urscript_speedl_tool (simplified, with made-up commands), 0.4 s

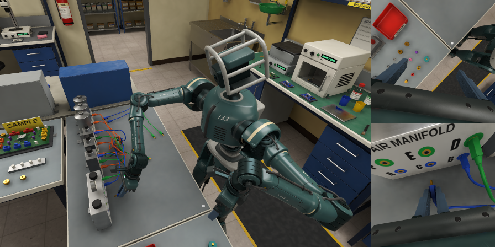R -275 890 581, -47 86 -19, -40 -1 92, 14. L 139 648 394, -21 97 16, 59 -1 81, 110. Base. Camera 940, 2 62 78, 100 -3 0

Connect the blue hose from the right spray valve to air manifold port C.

right: speedl(in_tool([0.039, 0.015, 0.017, 0.01, 0.14, 0.00]), a=5)
right: rq_move(255)
left: speedl(in_tool([0.000, 0.000, 0.000, 0.00, 0.00, 0.00]), a=5)
left: rq_move(0)
set_base([0.000, 0.000, 0.000])
